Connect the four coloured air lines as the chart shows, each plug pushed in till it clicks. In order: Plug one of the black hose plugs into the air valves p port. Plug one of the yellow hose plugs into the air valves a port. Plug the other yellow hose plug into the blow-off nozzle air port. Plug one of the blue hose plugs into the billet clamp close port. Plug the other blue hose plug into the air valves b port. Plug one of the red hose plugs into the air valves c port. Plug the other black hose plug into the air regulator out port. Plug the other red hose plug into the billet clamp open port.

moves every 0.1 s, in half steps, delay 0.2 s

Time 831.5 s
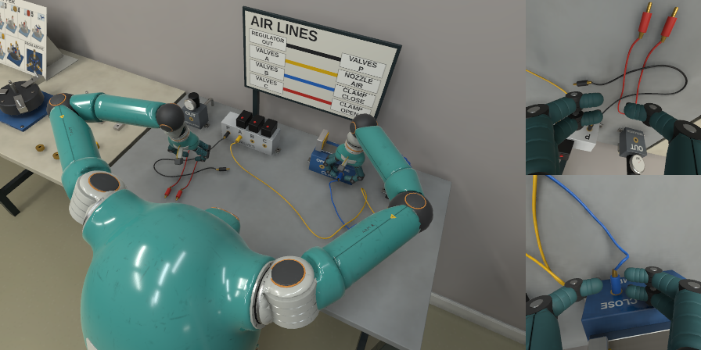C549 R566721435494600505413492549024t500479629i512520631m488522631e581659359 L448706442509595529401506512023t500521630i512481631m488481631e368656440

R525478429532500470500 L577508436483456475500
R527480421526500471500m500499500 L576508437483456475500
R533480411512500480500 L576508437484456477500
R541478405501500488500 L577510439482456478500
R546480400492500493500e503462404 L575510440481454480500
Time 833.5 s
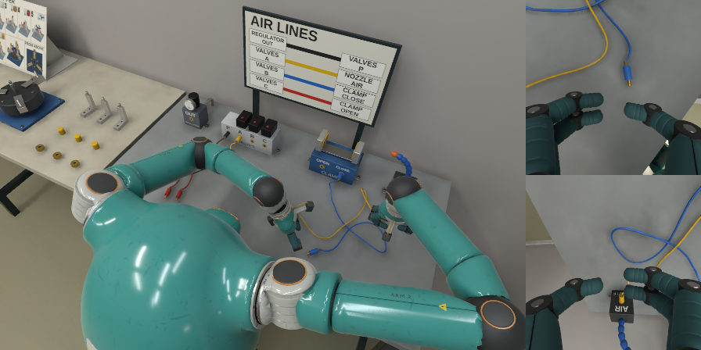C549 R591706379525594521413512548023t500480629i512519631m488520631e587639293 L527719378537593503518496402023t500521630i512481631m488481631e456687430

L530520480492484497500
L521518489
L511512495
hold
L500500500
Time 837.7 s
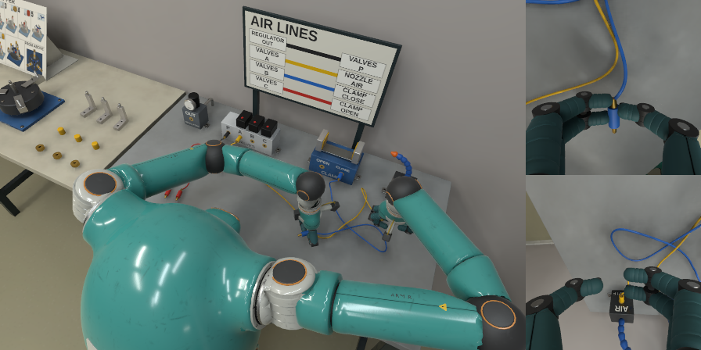C549 R591706379525594521413512547023t500480629i512519631m488520631e587638293 L534724386513599502512501401005t500513628i512491630m488489630e467682422

L456494563521552485500
L457496565523552488500
L456496567526552494500
L456496567527552500500
L455496570525552505500
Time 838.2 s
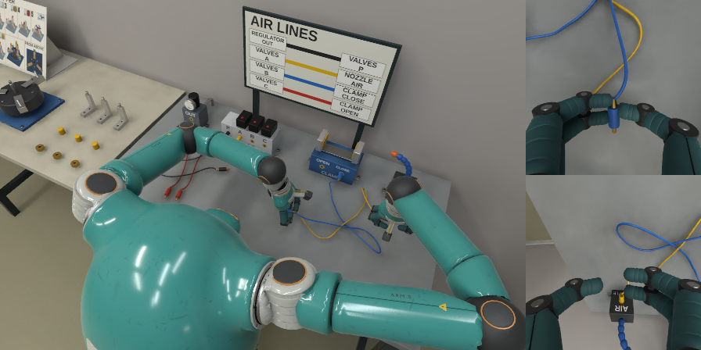C549 R591706379525594521413512547023t500480629i512519631m488520631e587639293 L523722403531594510466521408005t500513628i512491630m488489630e447680439

L455498570525550510500
L457498569524552512500
L457500569523552515500e441462521
L457500571524552517500
L457500571521552519500
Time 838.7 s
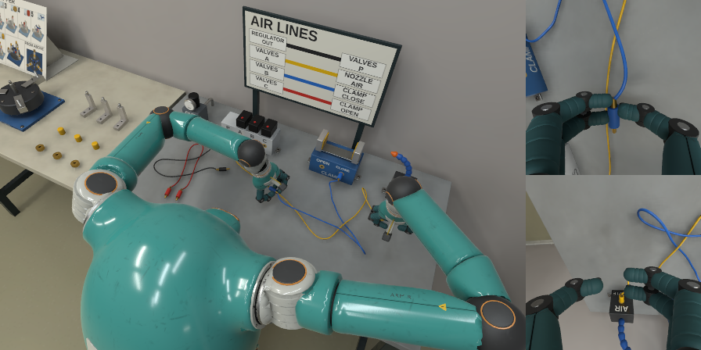C549 R591706379525594521413512547023t500480629i512519631m488520631e587639293 L511721422532593516427535441005t500513628i512491630m488489630e429673448

L459502570519550524500
L462502571516550528500
L463504568512550532500
L465504567506548535500
L465506567503548537500
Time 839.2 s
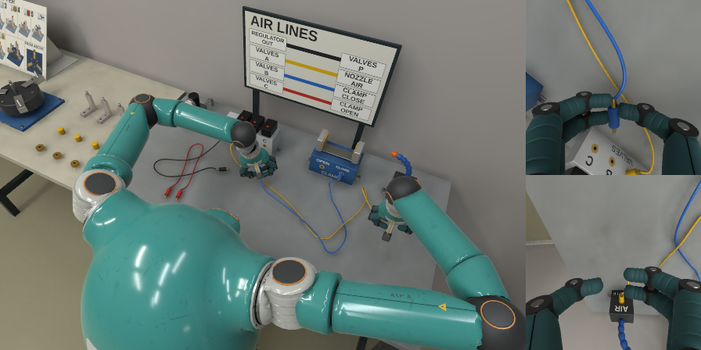C549 R591706379525594521413512548023t500480629i512519631m488520631e587639293 L500721441521596520404523488005t500513628i512491630m488489630e417664451

L468508565497548538500
L470508565494548537500
L474508560490544534500
L479510556489538530500
L483512547489530523500
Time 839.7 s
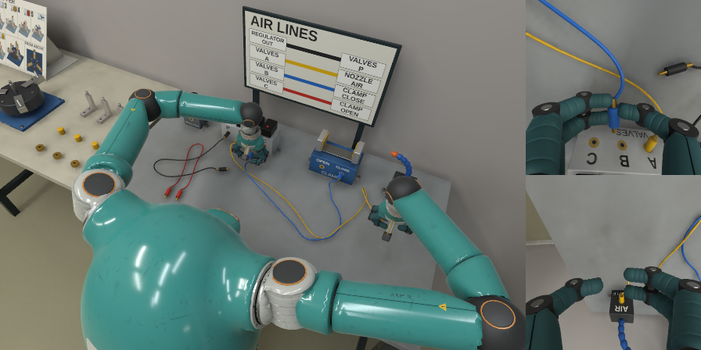C549 R591706379525594521413512548023t500480629i512519631m488520631e587639293 L490723459496599514405492531005t500513628i512491630m488489630e418660451

L489512539491524518500
L494512532
L499512525498504505500
L501508515
L500502504502500499500
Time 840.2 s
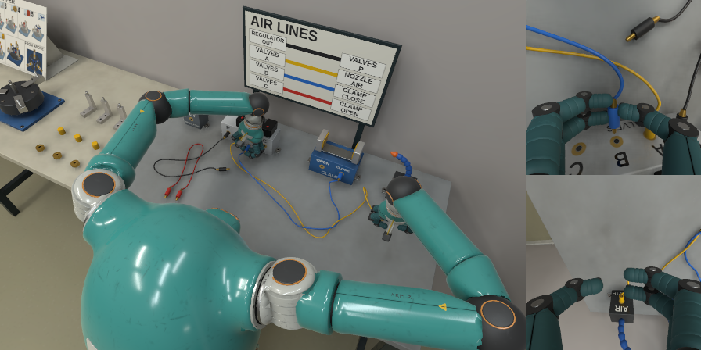C549 R591706379525594521413512547023t500480629i512519631m488520631e588639293 L487726470482598508416480551005t500513628i512491630m488489630e425661450

L500500500
hold
L501500502
L504500507
L507500514
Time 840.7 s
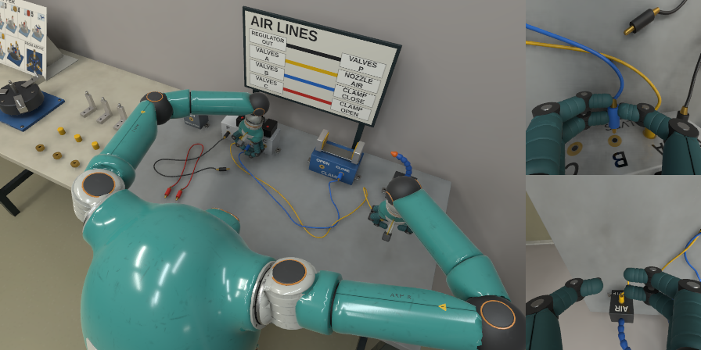C549 R591706379525594521413512547023t500480629i512519631m488520631e587639293 L487727471482598509417480551005t500513628i512491630m488489630e425661449

L508498516
L506498512
L506498512
L506500512
L507498514
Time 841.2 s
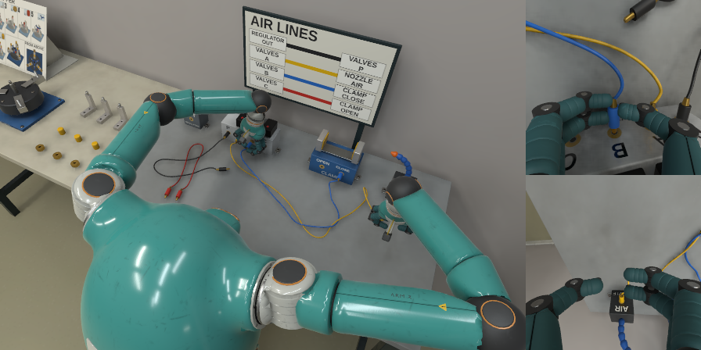C549 R591706379525594521413512548023t500480629i512519631m488520631e587639293 L489727474482598509417480551005t500513628i512491630m488489630e428662449

L508498516
L508498516
L507498519i500514492m500515491
L508498521
L511498521
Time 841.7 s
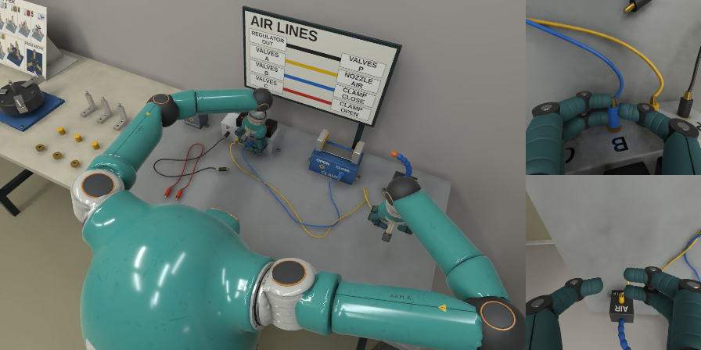C549 R590705378525594522413512548023t500480629i512519631m488520631e587639293 L490727476482598508417480552005t500513628i512491630m488489630e430662448

L509498518
hold
L504498512
L500498504
L500500500
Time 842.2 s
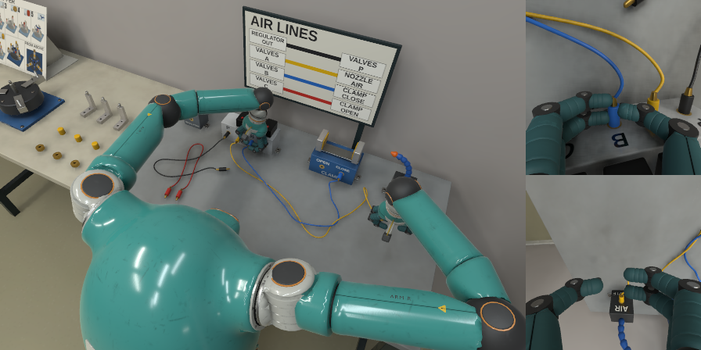C549 R590705378525594522413512548023t500480629i512519631m488520631e587639293 L490727477482598509417480552005t500513629i512491630m488489630e431662448

L499500498e498492501
L498500496
hold
hold
L498500496
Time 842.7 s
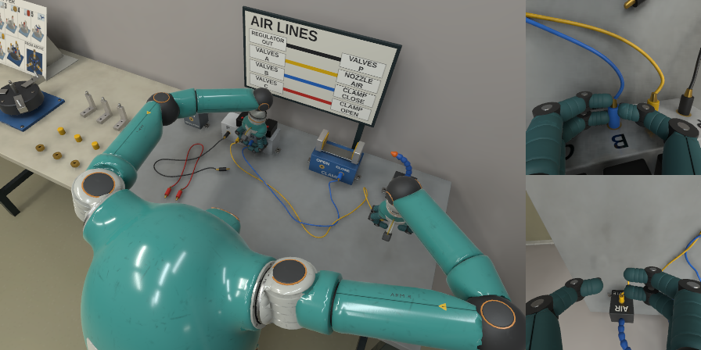C549 R591706379525594521413512548023t500480629i512519631m488520631e588639293 L490727477482598509417480551005t500513628i512491630m488489630e430661448

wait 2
Lt500485490i500512493m500513492
Lt500494496i500503497m500505497
Lt500504500i500493500m500495500
Lt500507501i500490501m500492500
Lt500508501i500489501m500491500
Li500493501
Lt500502500i500498500m500497500
hold
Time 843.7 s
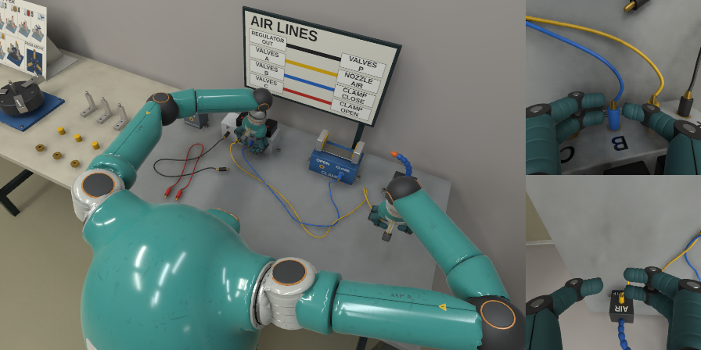C549 R591706379525594521413512547023t500480629i512519631m488520631e587639293 L490727476482598509417480551021t500520629i512482631m488482630e430661448

L502490499m500501500
L504472494
L502458486503500496500
L495456478505500488500
L490460471511500477500
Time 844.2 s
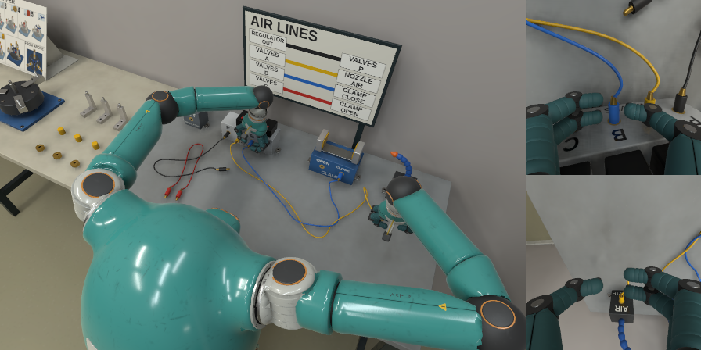C549 R591706379525594521413512548023t500480629i512519631m488520631e587639293 L490723475482598509416480551023t500521629i512481630m488481630e430660448

L481468467518500464500
L471476456517498462500
L461478441510496470500
L463482440506496477500e420486493
L469488453507496478500
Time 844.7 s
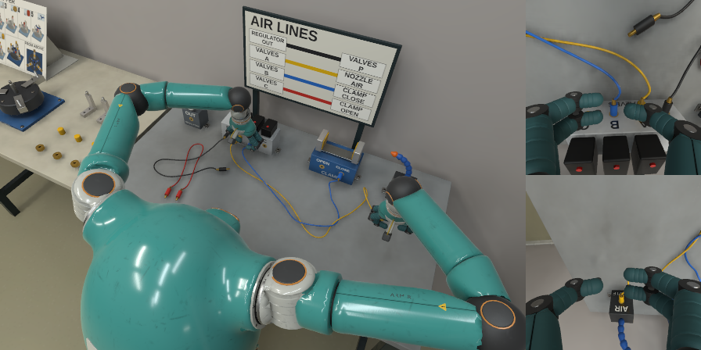C549 R591706379525594521413512547023t500480629i512519631m488520631e587639293 L486714466508597522413496549022t500521629i512481630m488481630e409655451

L477490464504498482500
R500502500 L482494473504500489500
L489492483502500495500
hold
L499500498
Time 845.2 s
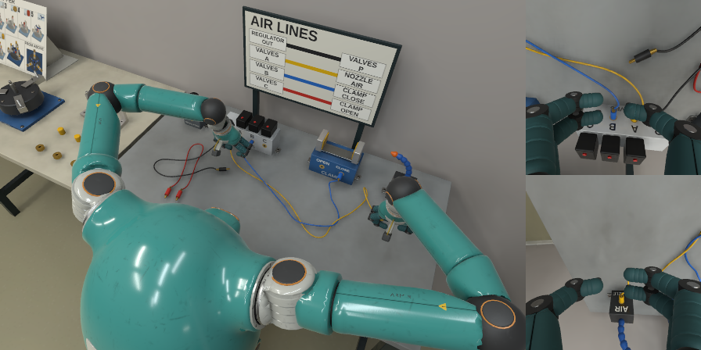C549 R591706379525594521413512547023t500480629i512519631m488520631e588638293 L479711455522594527412507547022t500521629i512481630m488481630e393653449

hold
hold
B500502500
B500508500
B499517500
B499524500
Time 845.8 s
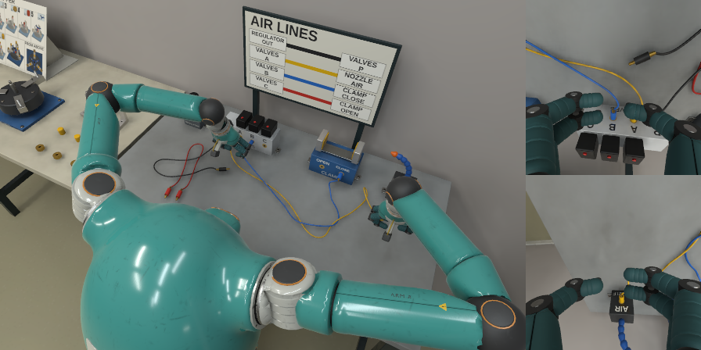C549 R591706379525594521413512548023t500480629i512519631m488520631e587638293 L479711455522594527412507547022t500521629i512481630m488481630e392653449

B499529500
B500530500
B500529500
B500524500
B499517500
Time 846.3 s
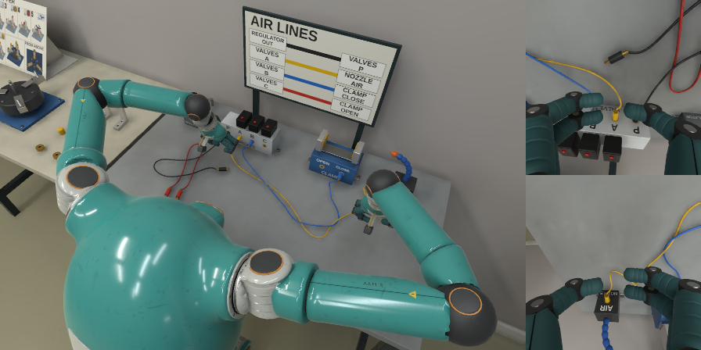C549 R579706384525594521413512548023t500480629i512519631m488520631e576638299 L467711461522594527412508547022t500521629i512481630m488481630e380653455

B499508501
hold
hold
hold
hold
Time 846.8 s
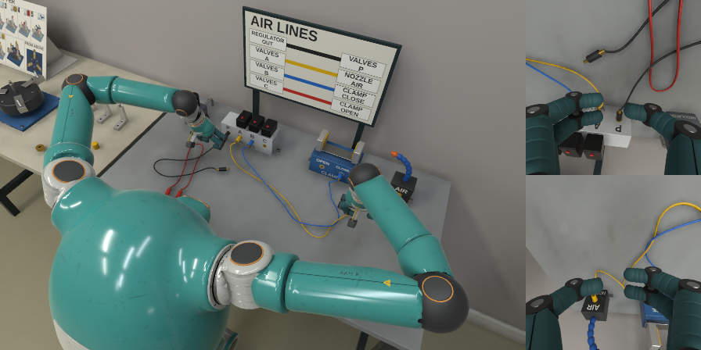C549 R572706388525594521413513547023t500480629i512519631m488520631e569638302 L460711464522594527412508547022t500521629i512481630m488481630e373653458

hold
hold
hold
L491500487
L479500472501506502500
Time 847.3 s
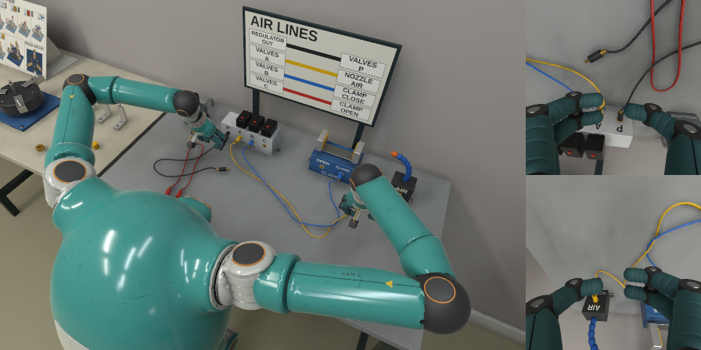C549 R572706388525594521413512547023t500480629i512519631m488520631e569638302 L460711464522594527412508547022t500521629i512481630m488481630e373653458

L477502467505522506500
L477502467508538512500
L478504469510550515500
L478502469511558517500
L478504469512560519500
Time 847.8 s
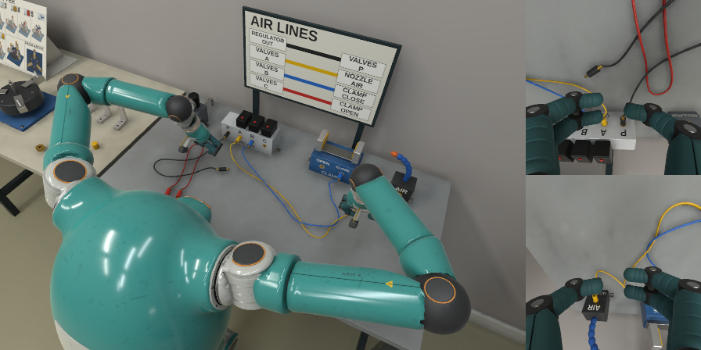C549 R572706388525594521413512547023t500480629i512519631m488520631e569638302 L455711458522594527420502560022t500521629i512481630m488481630e370652457

L478504469512560519500
L479504472512560519500
L481504471509560518500
L482504473509562518500
L480504474511562517500e490484494
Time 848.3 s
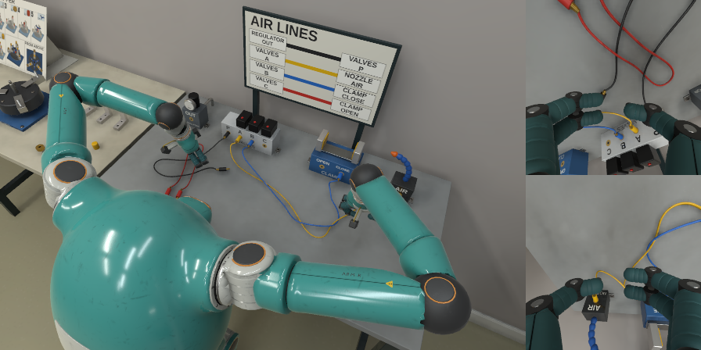C549 R572706388525594521413512547023t500480629i512519631m488520631e569638302 L449712449521595525464484592022t500521629i512481630m488481630e366650456

L480506474511560517500
L482506473511560517500
L484506477507562519500
L485506479503562519500
L484506477499560521500
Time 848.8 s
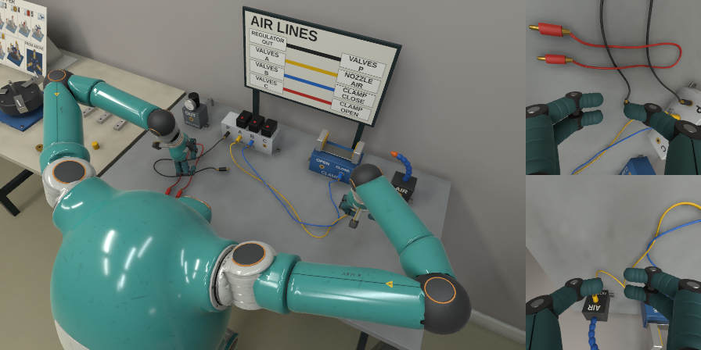C549 R572706388525594521413512547023t500480629i512519631m488520631e569638302 L444713442519595523522473594022t500521629i512481630m488481630e363648454

L484506477497560521500
L486508478495560521500
L486510480494560519500
L486510480493562517500
L486510480493562517500
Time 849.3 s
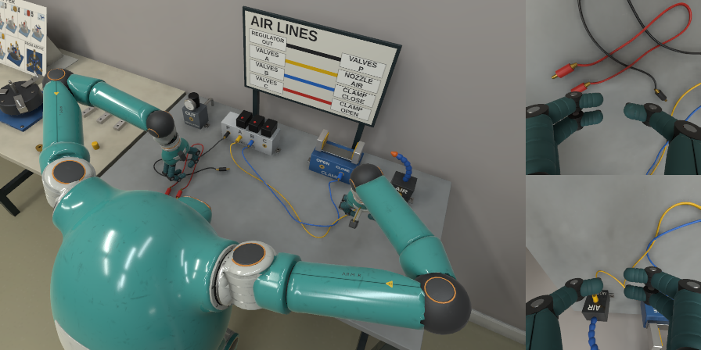C549 R572706388525594521413512547023t500480629i512519631m488520631e569638302 L440715436512598513573483566022t500521629i512481630m488481630e364647454

L486512480494564514500
L487514479494564510500e505502502
L487516482495560507500e503502501
L487516484496554506500
L490516485497546504500
